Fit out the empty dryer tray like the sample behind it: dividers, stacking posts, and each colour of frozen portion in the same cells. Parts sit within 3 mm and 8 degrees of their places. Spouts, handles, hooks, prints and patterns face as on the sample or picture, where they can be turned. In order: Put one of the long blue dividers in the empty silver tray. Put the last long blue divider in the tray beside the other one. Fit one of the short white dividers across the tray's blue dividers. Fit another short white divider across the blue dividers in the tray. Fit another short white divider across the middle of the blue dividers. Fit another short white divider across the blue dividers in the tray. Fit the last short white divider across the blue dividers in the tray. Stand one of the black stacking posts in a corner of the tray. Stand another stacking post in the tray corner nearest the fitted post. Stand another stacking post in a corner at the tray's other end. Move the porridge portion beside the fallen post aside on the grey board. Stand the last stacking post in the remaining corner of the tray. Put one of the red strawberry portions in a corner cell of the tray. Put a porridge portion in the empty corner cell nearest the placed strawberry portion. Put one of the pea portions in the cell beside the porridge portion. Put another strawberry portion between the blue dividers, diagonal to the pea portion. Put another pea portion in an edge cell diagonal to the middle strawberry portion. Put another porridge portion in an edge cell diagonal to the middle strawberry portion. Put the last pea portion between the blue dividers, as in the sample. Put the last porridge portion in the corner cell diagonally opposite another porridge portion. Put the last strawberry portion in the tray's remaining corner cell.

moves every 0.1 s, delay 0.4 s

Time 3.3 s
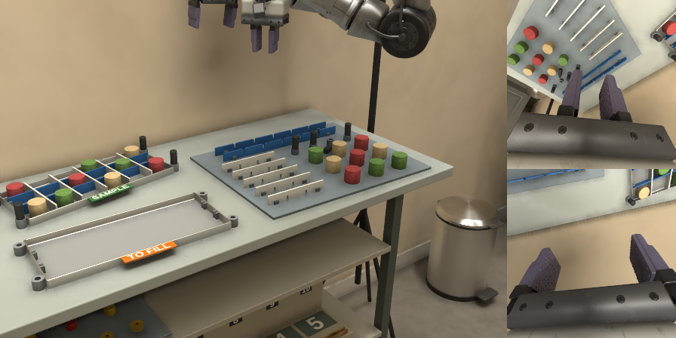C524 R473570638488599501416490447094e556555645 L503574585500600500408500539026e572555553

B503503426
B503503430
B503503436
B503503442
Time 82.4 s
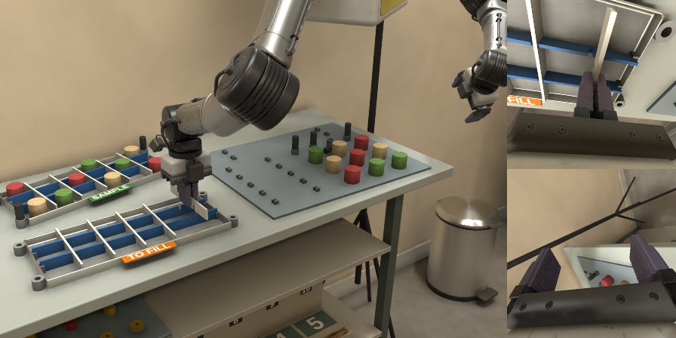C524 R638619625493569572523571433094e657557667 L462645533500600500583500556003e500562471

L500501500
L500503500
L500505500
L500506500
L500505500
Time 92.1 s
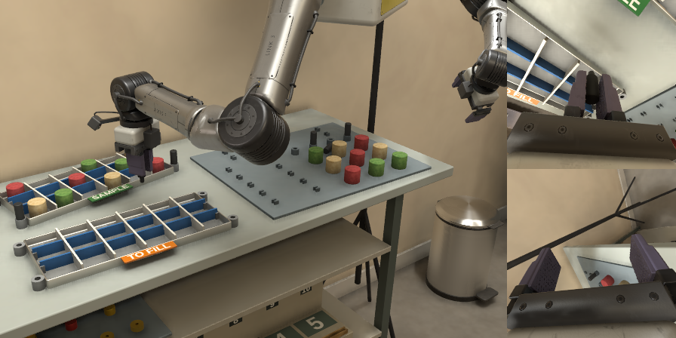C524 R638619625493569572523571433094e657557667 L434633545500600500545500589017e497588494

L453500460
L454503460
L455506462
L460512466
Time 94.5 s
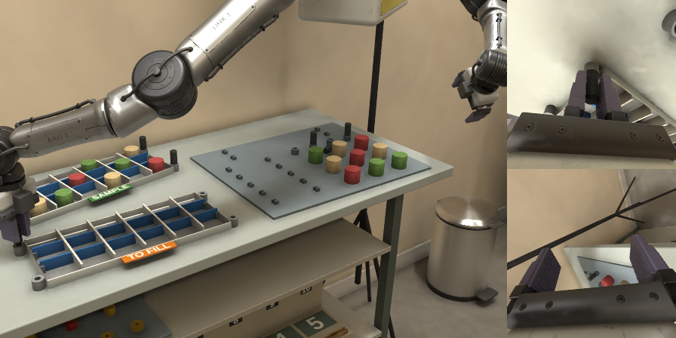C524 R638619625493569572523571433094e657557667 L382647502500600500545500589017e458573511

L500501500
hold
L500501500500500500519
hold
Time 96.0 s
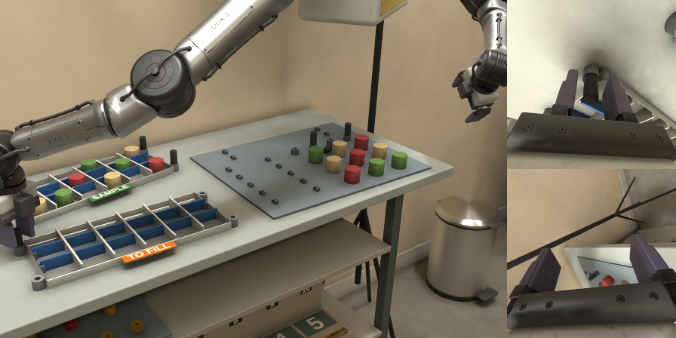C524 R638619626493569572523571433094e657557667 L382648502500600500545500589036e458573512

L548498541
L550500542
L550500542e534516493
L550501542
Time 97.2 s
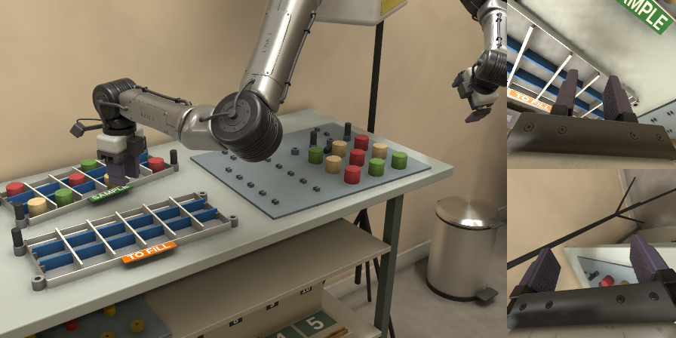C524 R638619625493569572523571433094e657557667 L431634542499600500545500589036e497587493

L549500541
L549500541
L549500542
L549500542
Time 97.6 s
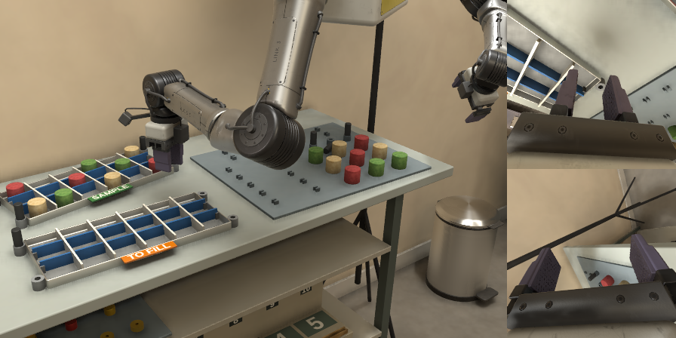C524 R638619625493569572523571433094e657557667 L453634560499600500545500589036e506594498

L549500541
L549501541
L549500541
L549500541
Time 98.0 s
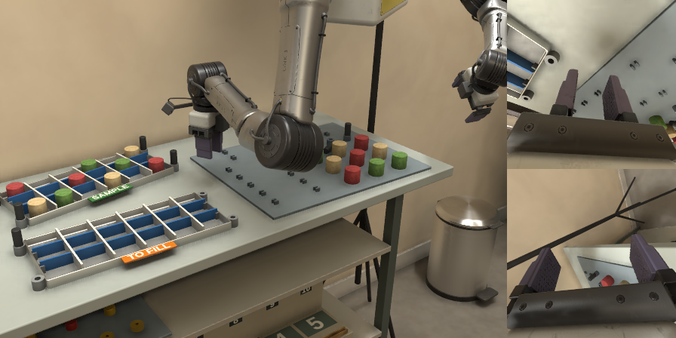C524 R638619625493569572523571433094e657557667 L475634578499600500545500589036e516601509

L549500541
L550500541
L550500542
L548500541
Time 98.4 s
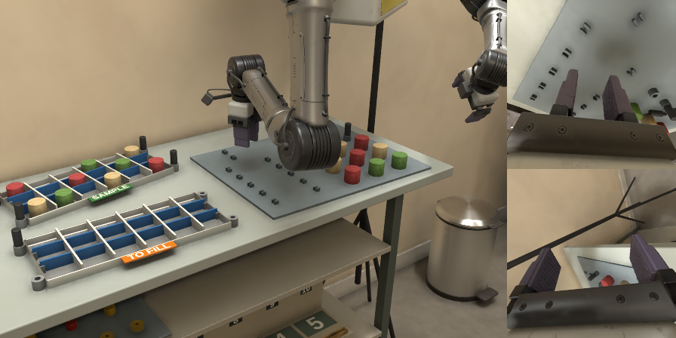C524 R638619625493569572523571434094e657557667 L496634596499600500545500589036e527606522

L546502539
L543504536
L534505528
L521507518
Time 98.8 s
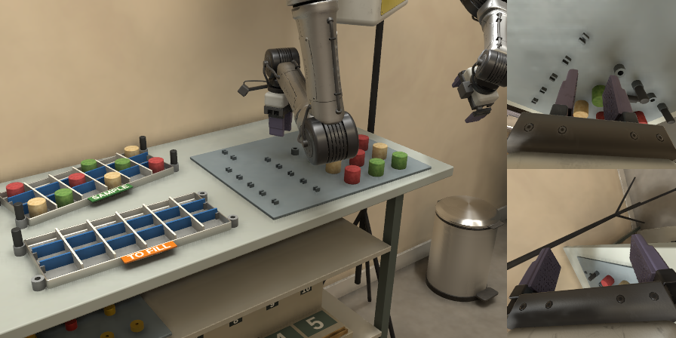C524 R638619625493569572523571434094e657557667 L518634614500600500545500589036e539608537

L509506508
L503502502
hold
hold
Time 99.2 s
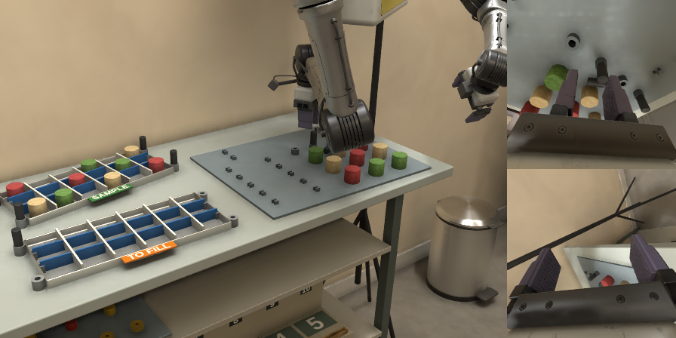C524 R638619626494569572523571434094e657557667 L538636630499600500545500589036e550607551

L500505500500500500490e496502499
L500511500
L500517499
L500521500
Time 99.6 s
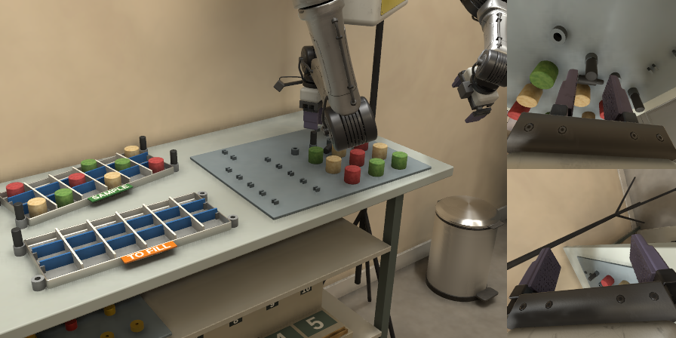C524 R638619625493569572523571433094e657557667 L539637631500600500545500589036e550606552

L500519500
L499513500
L499506500
L500502500
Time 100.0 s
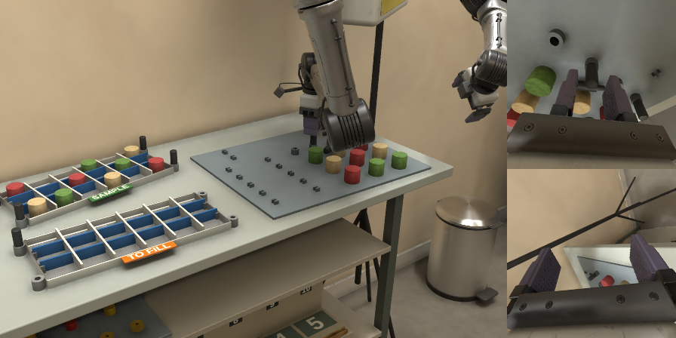C524 R638619625493569572523571433094e657557667 L539643631500600500545500589036e549607551

hold
hold
hold
hold
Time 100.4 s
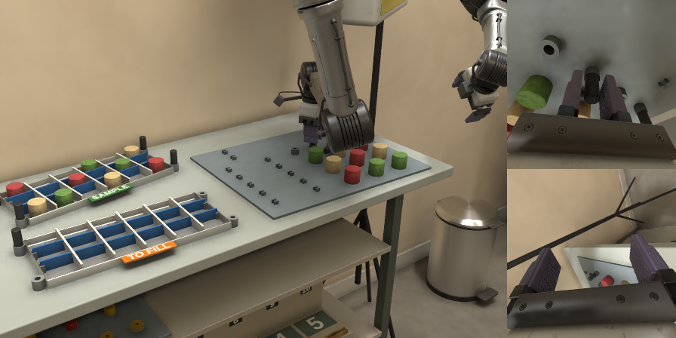C524 R638619625493569572523571433094e657557667 L539648631500600500545500589026e549607550

L500500500500500500474
hold
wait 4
L500495500
L500486500
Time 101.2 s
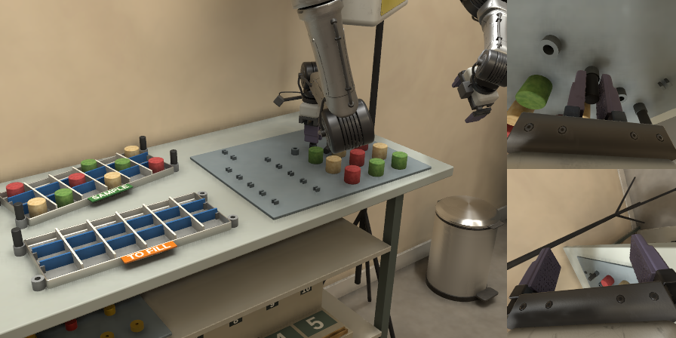C524 R638619625493569572523571433094e657557667 L539648631500600500545500589017e549607550

L498475498
L495463494
L485465483
L471479466e485503475
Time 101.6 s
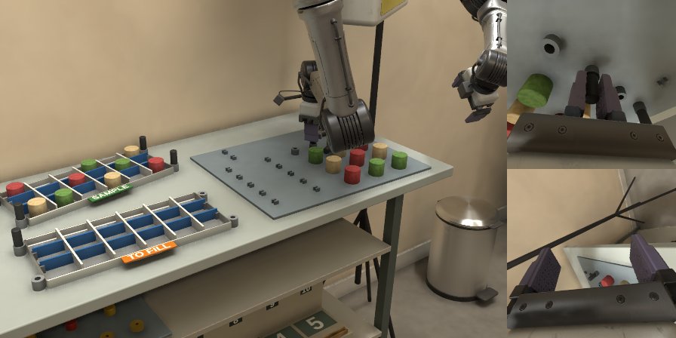C524 R638619625493569572523571433094e657557667 L539646631500600500545500589017e549607550

L460493453e478503461
L457498450e477501457
L458500451e478498457
L459501452e478495456
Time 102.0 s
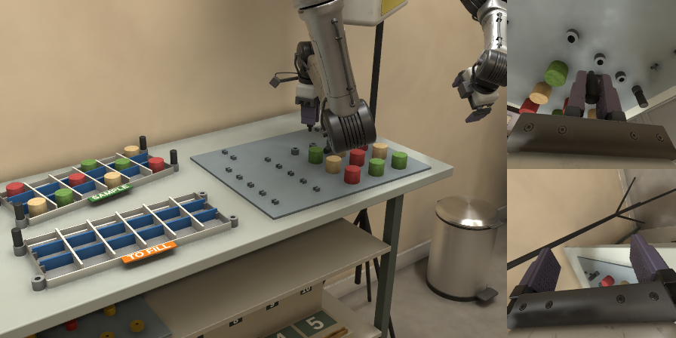C524 R638619626493569572523571434094e657557667 L535633626500600501545499589017e549607549

L458501451
L458500451
L459500452
L459500452
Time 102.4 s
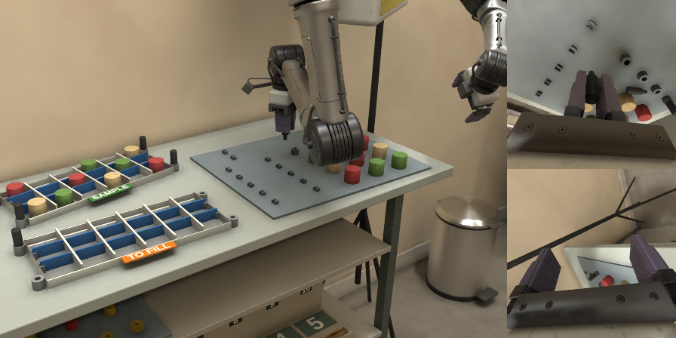C524 R638619626493569572523571433094e657557667 L514632602500600500545500589017e537607526

L458500452
L458501451
L459501452
L459500452
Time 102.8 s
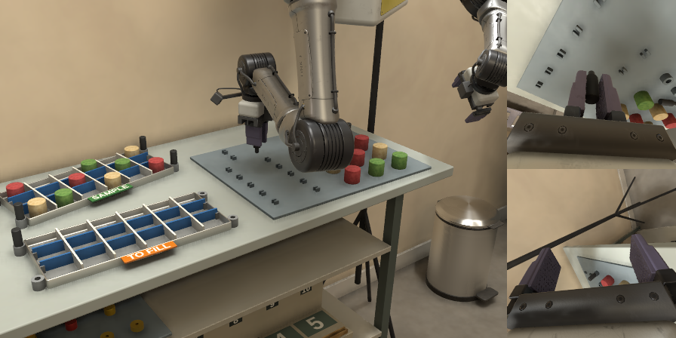C524 R638619625493569572523571433094e657557667 L498632584500600500545500589017e530603512

L458500452
L458500451
L458500451
L459500452
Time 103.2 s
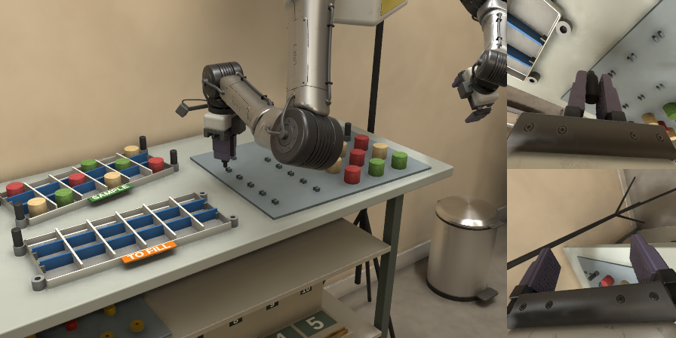C524 R638619625493569572523571433094e657557667 L479632563500600500545500589017e522593494

L459500452
L459500452
L458500452
L458500452
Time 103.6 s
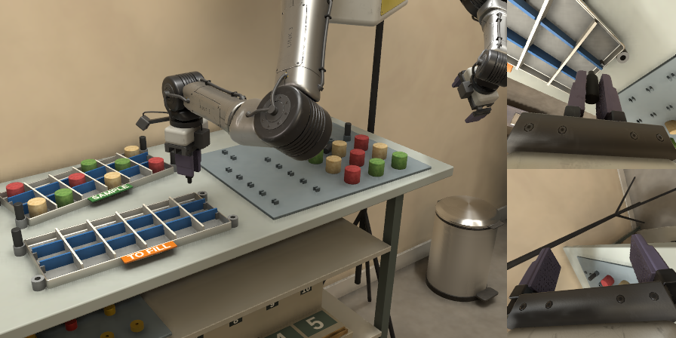C524 R638619625493569572523571433094e657557667 L461632542500600500545500589017e515580481

L459500452e484489496
L459500452
L459500452
L458500452
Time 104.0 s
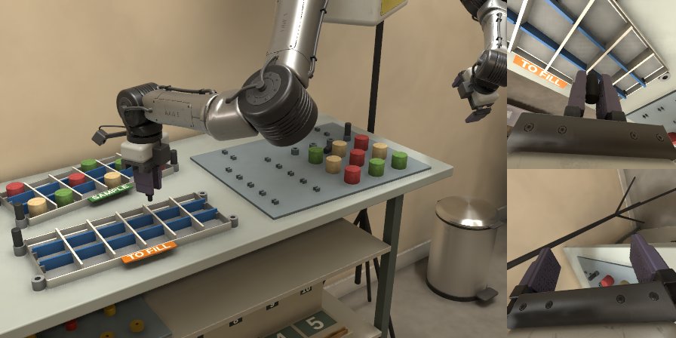C524 R638619625493569572523571433094e657557667 L442632521500600501545500589017e508570474

L459501452
L459504453
L461510455499500500500
L465519459
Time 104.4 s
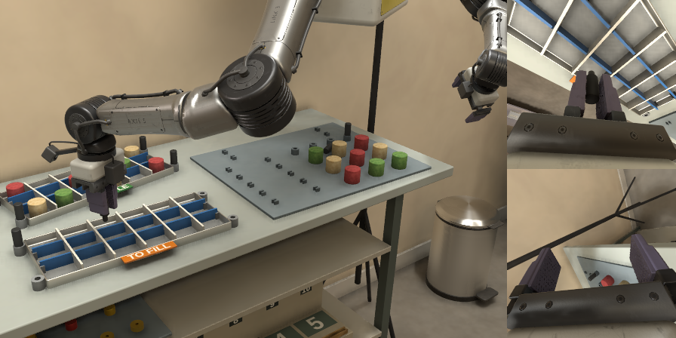C524 R638619625493569572523571433094e657557667 L421632497500600501545499589017e497565473

L475524471
L487524486
L496518496
L499509500
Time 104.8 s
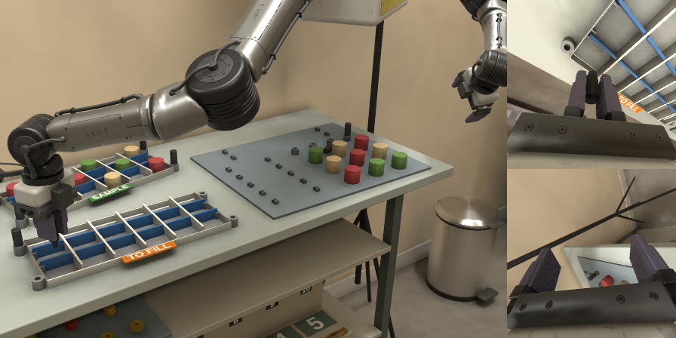C524 R638619625493569572523571433094e657557667 L406634479500600501545499589017e486565478

hold
hold
hold
L500502501
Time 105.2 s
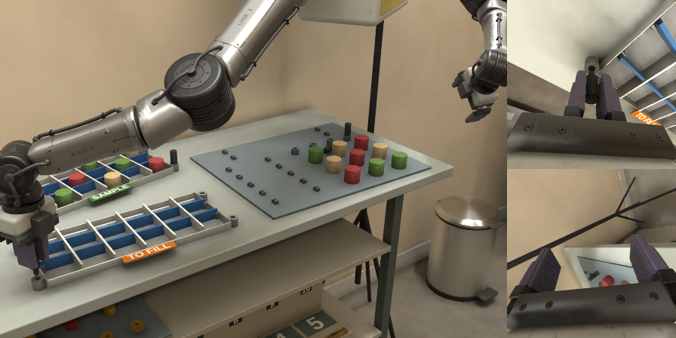C524 R638619626493569572523571433094e657557667 L401643473500600500545500589017e477569486

L500504501
L500505500
L500505500
L499505500
L500506500
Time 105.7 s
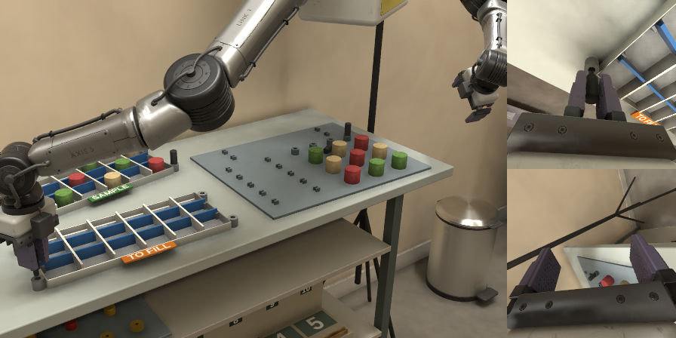C524 R638619625493569572523571433094e657557667 L401643473500600500545500589017e476569487

L500506500
L500506500
L500505500
L500505500
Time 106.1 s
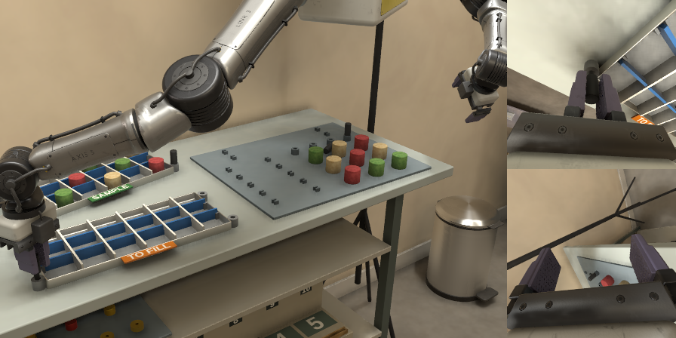C524 R638619625493569572523571433094e657557667 L400646473500600500545500589017e475570489

L500504500
hold
hold
L500500500
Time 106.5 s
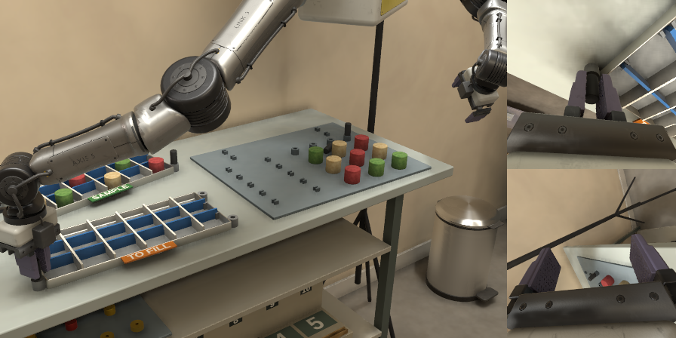C524 R638619625493569572523571433094e657557667 L401648473500600500545500589017e474571490

hold
hold
hold
L500500500500500500529
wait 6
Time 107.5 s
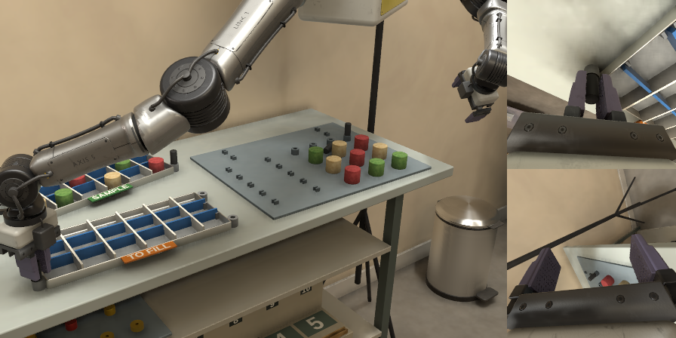C524 R638619625493569572523571433094e657557667 L401649473500600500545500589020e474571491

hold
L500498500
L500492500
L500483500
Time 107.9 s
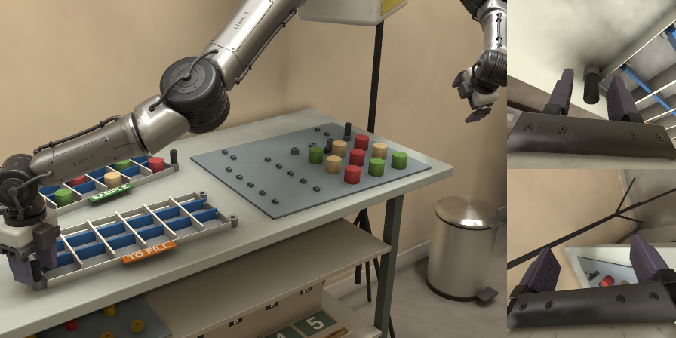C524 R638619625493569572523571433094e657557667 L401649473500600500545500589046e474571491

L500472500
L500469500
L499474499
L500483500
hold
